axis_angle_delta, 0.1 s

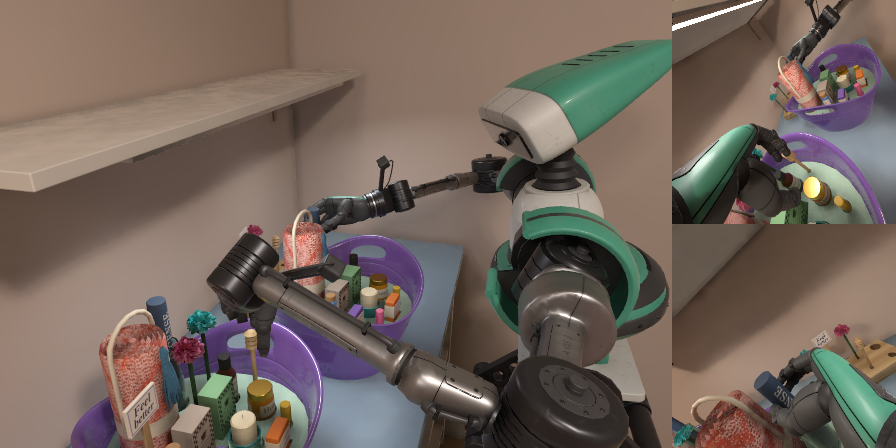R 516 -73 270, 34 90 -27, 94 -35 2, 23, tips 15 27 124, 23 64 125, 6 64 125, -10 42 56, -22 42 51. L 442 339 269, 9 -16 -98, -50 85 -18, 43, tips 15 -18 124, 24 -76 125, 6 -76 125, -10 -40 66, -21 -39 60. Base. Camera 135 889 684, 30 -88 -37, -95 -32 -2

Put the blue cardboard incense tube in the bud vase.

right position: 0.0 0.1 -0.1; rotation: 0.91 0.40 0.03 0.5; gripper: 0.8; thumb: 0.1 1.2 -0.2; index: -0.1 -0.5 -0.1; middle: 0.1 -0.5 -0.2; ring: -0.1 0.0 0.1; little: 0.0 0.0 0.0
left position: 0.0 0.0 0.0; thumb: 0.0 0.0 0.0; index: 0.0 0.0 0.0; middle: 0.0 0.1 0.0; ring: 0.0 0.0 0.0; little: 0.0 0.0 0.0
base: 0.0 0.0 0.0
